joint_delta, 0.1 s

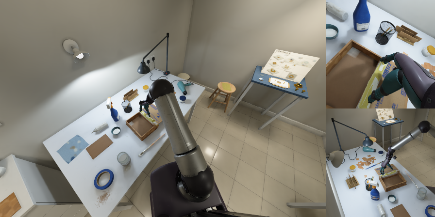R joints -14 60 -9 74 -130 -37 121, 636 169 100, -28 5 -96, 79 58 -20, 96, tips 15 -13 123, 24 105 125, 7 106 125, -10 40 66, -22 39 59. Torso joints 726. Base. Camera 19 138 848, 64 -14 -76, -21 -98 0

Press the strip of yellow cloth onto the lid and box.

R500500500500499499501500t500500500i500501500m500500500r500500500l500500500 B500500500
